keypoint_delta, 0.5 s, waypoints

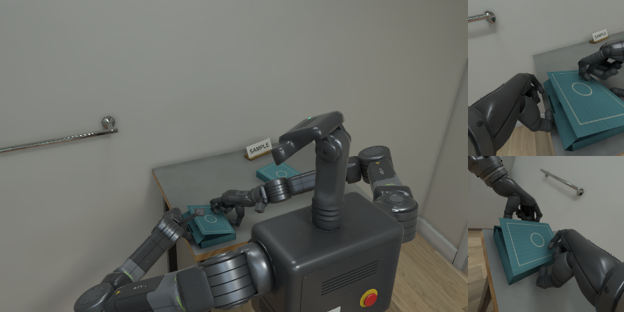R -12 1050 1231, -40 92 -2, -85 -36 38, 26, tips 16 18 107, 16 76 107, 6 43 74, -10 40 66, -21 39 60. L -125 1058 1192, 34 86 38, 42 22 -88, 26, tips 16 -19 106, 16 -75 108, 6 -43 74, -10 -40 66, -21 -39 59. Base. Camera 1073, 1 55 84, 100 -3 0

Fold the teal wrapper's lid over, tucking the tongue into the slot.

R499501500505501498497498501t502500500i499501500m500500501r500500500l500500501 L500500500502501496498499504t500501500i500500500m500500500r500500500l500500500 B500500500
